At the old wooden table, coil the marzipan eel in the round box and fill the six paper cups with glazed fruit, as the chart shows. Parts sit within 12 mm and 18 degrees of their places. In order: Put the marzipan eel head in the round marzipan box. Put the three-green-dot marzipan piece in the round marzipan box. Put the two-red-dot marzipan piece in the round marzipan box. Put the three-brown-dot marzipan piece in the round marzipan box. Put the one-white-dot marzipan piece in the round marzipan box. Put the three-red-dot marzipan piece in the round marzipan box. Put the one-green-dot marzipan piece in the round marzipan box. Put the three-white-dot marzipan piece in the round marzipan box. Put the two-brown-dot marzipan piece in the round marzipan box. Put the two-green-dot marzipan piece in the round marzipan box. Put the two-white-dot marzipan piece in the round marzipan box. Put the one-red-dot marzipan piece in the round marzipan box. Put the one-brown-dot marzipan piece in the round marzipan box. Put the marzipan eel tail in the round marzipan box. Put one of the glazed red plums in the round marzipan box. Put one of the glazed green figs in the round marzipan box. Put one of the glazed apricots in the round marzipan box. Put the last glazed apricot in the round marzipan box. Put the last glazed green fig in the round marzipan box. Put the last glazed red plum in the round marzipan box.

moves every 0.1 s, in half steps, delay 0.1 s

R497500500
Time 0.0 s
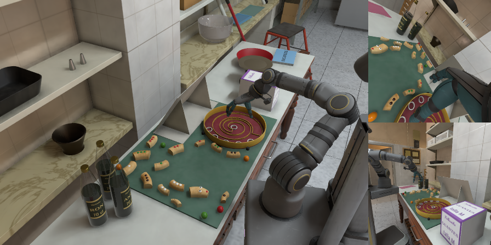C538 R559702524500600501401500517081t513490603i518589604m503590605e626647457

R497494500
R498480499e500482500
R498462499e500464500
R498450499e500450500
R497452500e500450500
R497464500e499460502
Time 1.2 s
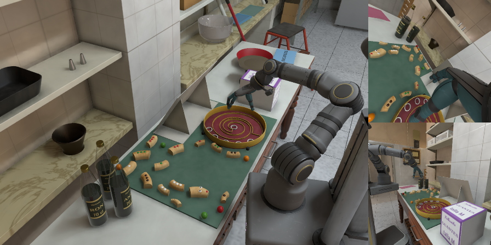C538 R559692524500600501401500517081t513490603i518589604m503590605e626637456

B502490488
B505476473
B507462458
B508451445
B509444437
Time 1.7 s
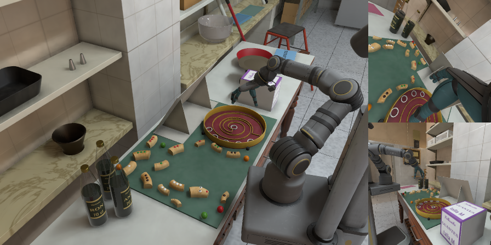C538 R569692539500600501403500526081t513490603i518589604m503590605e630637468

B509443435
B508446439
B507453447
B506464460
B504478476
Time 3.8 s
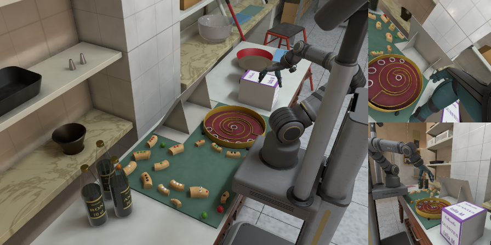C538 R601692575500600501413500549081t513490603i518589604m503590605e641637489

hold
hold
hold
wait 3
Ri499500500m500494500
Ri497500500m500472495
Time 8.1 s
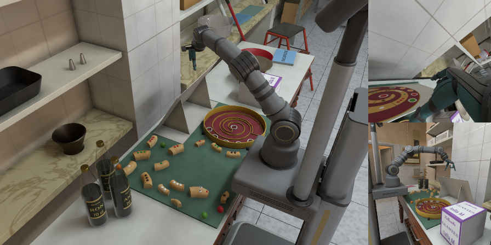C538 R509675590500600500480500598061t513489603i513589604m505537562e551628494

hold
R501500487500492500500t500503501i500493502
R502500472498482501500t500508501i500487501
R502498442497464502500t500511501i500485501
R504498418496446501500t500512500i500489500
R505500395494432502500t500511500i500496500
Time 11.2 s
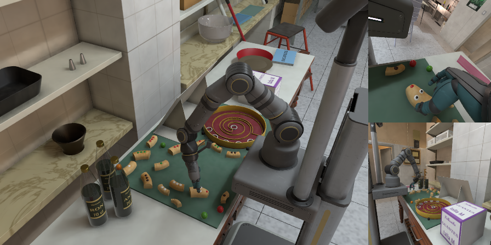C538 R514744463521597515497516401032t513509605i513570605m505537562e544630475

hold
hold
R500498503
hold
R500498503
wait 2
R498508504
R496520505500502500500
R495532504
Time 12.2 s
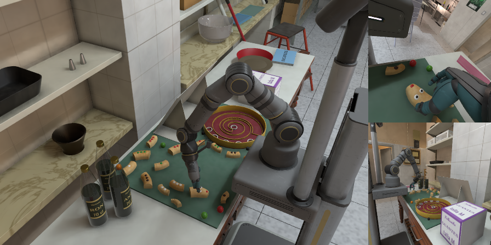C538 R513746464521597515496516401032t513509605i513570605m505537562e543631476

R495538504
R497536502
R500532503t500503500i500497500
R500524503t500506500i500495500
R500516503i500495500
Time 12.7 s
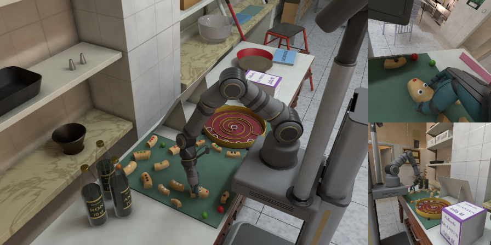C538 R513753464521597514496516401028t513511605i513567605m505537562e539636477

R500508500t500504500i500498500
Rt500504500i500501500
Rt500500499i500499500
R501500502t500505499i501494499m500500499
Rt500510498i501489498m500500497
Rt501514498i502486498
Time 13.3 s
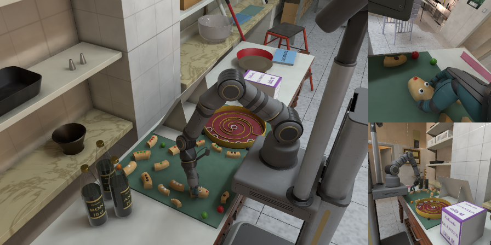C538 R513755464521597514496516401022t513516604i513564605m505537561e538637477

Ri501487498m500500497
Rt501513498i501487498m500500497
R501496502i501487498
R501490502m500500497
R501478502e512484489
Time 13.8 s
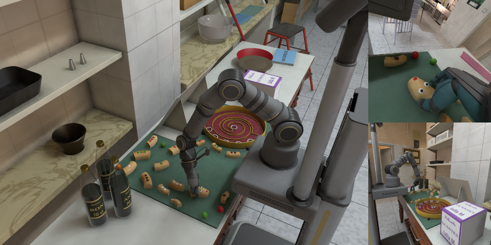C538 R513754464521597514496516401020t513517604i513563605m505537557e538637477

R500464503500502500500
R502450513500504500500t501513497m500500498
R507442527500510500500
R518440559500520500500
R526444590500530500500m500501499
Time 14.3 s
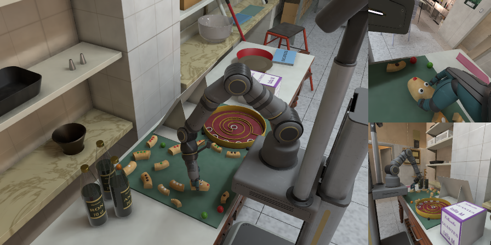C538 R514743468521597513490516402020t513517604i513563605m505537554e545629477

R538458616500540500500
R546472630499546498500
R555484633499548498500e529488546
R560492632500548500500
R564498629500548500500
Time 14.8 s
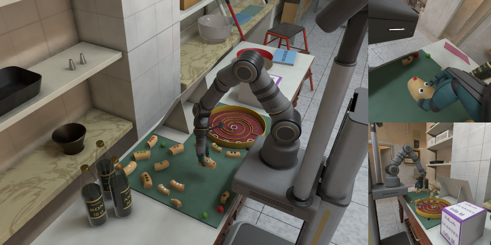C538 R525737496524597505457515411020t513517604i513563605m505538553e554624488

R570500627500548500500
R575500623502548499500
R581500621502548499500
R586500618502548499500e519514553
R591500614499548498500e517520554
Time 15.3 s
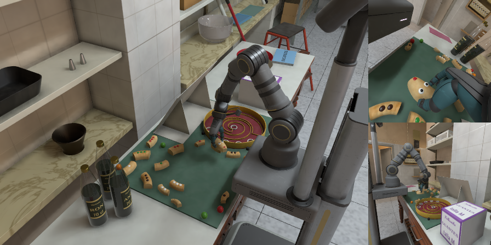C538 R542737524524597495427515434020t513517604i513563605m505538553e559626501

R594498612500548500500e521522556
R602500609500548500500
R607502605502548499500
R612506602502548499500
R616512598502548499500
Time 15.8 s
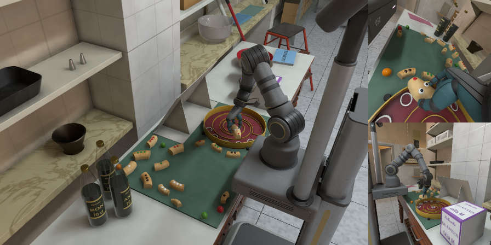C538 R565738548521597486407515466020t513517604i513563605m505538553e566632515

R621516595500548500500e548550569
R619518589500546500500e552554564
R612518579502542499500e553554555
R587516558502532499500
R560512538502520499500
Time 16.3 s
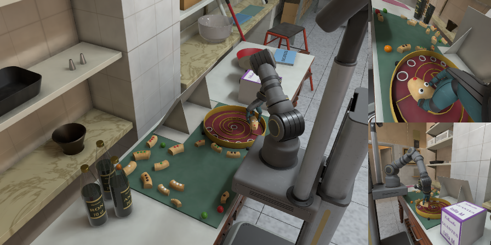C538 R591742567515597479401515499020t513517604i513563605m505538553e577643528

R529506519502510499500
R510502507
hold
hold
hold
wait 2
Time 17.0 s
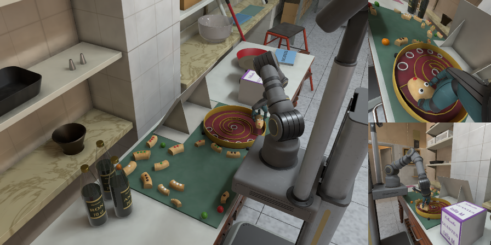C538 R594743569515597479401516504020t513517604i513563605m505538553e579645530

R497500500
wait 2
R496510498498500501500
R493522498497500500500
R493534498
R496540498
R499536498
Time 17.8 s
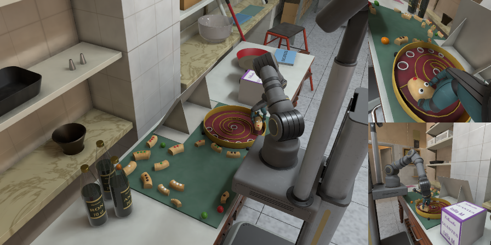C538 R593746569515596478401516503020t513517604i513563605m505538553e579647531

R500530500
R498520501
R500512500
hold
R500502500
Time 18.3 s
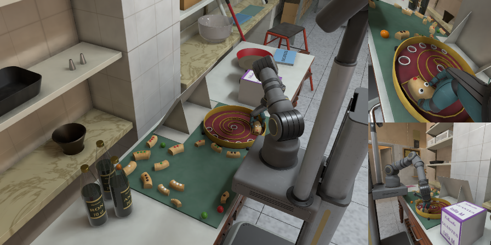C538 R593753568515596478401516503020t513517604i513563605m505538553e580651533

hold
hold
hold
Rt502509498i501490498
Rt500503500i500497500
Rt500499500i500501500
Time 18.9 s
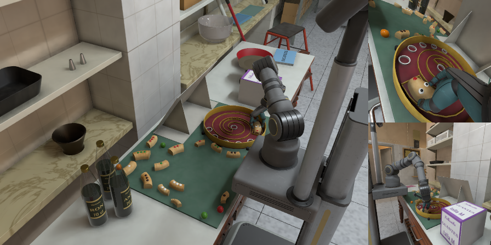C538 R593753569515596478401516503021t514517604i513563605m505538553e580652533

Ri500501500
Rt500499500i500502500
Rt500498500i500502500
Rt500496500i500504500
Ri500503500
Rt500497500i500501500m500499503
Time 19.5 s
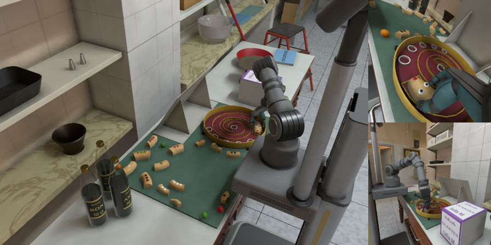C538 R593753569515596478401516503028t513513605i513568606m505538553e580652533

Rm500500505
Rm500500505
R499496498m500500505
R499490498m500499504
R498478501
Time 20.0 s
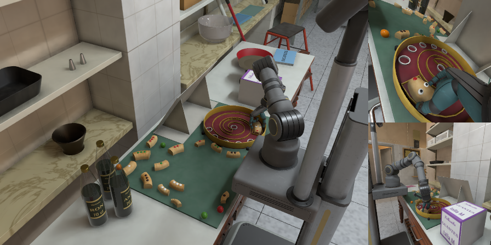C538 R593753568515596478401516503029t513511605i513568606m505537560e580651533

R496466501t500499500i500501500m500500502
R484456499500504500500
R464448494501508502500
R425446488502516503500e460446460
R387448484504524502500
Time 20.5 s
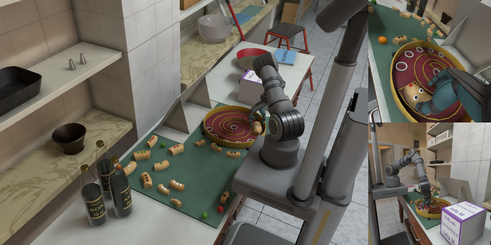C538 R589744568514597478401515507030t513510605i513569606m505537562e577643528

R352460477504532502500
R336472472505538504500
R330486468505540504500
R332492464507540502500
R336498462507538502500
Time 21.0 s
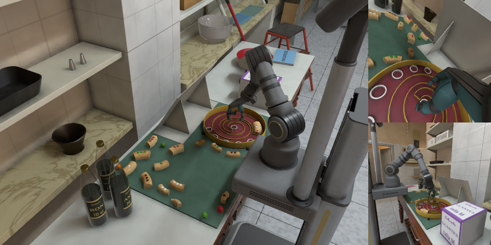C538 R555737563506598480407513533030t513510605i513569606m505537562e565630513

R342498460507538502500e458478439
R346498459507540502500e459486441
R349498457508540501500
R354498453508540501500
R357498451508538501500
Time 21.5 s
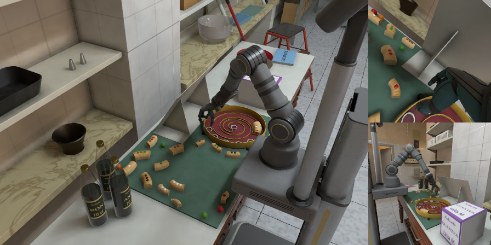C538 R519737553500599484421510561030t513510605i513569606m505537562e556627500

R365498450507538500500
R369500450509538499500e473514487
R372498447509538499500
R374494446509538499500
R379498443508538497500
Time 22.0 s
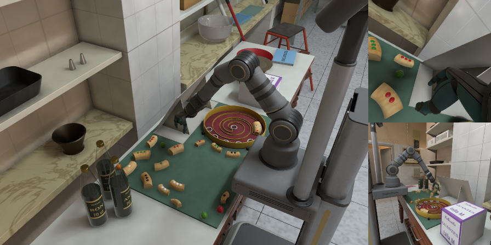C538 R489737542497600491443506582030t513510605i513569606m505537562e549631497

R381506439508538497500
R386514435508538497500
R392520433508538497500
R402524433506538498500
R412526438506534498500
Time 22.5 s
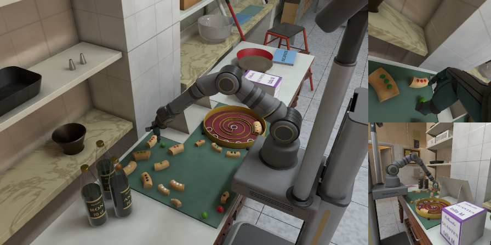C538 R463740527499600497471502596030t513510605i513569606m505537562e534648491

R435522451504526499500
R458516466503518498500
R478508484
hold
hold
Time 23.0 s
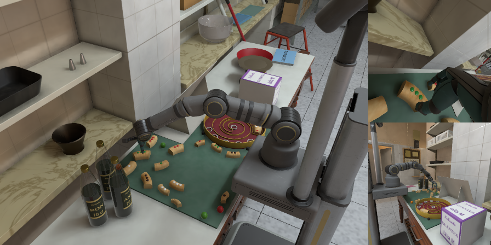C538 R451744519501600500487500599030t513510605i513569606m505537562e528663486

hold
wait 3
R502498503
hold
hold
hold
